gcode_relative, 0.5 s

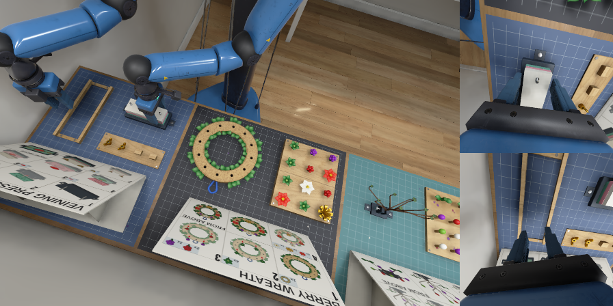R 604 -309 112, 0 0 -100, -54 84 1, 34. L 449 -70 52, 0 0 -100, 98 22 0, 60. Base. Camera 693 300 758, -33 -9 -94, -50 86 9

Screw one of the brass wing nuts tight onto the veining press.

T1 G91 G1 X0.6 Y2.1 Z-0.4 A0.0 B0.0 C-0.5 S22.3
T2 G91 G1 X-5.8 Y20.4 Z53.5
